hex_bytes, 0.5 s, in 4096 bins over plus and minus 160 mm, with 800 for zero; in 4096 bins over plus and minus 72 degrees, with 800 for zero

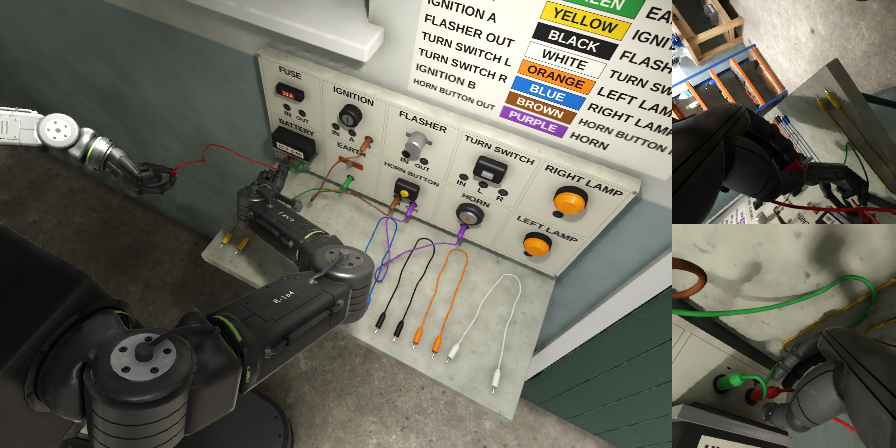R -128 792 669, 30 -6 95, -27 95 15, 22, tips 12 22 105, 20 56 106, 5 56 105, -8 33 55, -18 33 50. L -350 708 572, 81 40 42, -32 -30 90, 7, tips 13 -28 105, 20 -47 105, 5 -48 105, -8 -36 47, -19 -36 42. Base. Camera 868, -1 84 54, 100 1 0

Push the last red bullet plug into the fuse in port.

8067F683B800800800F3280387F7FF8067718067FF78F802800800800800800800800800800800800800FFF800800800800800800800800800800800800800800800800800800
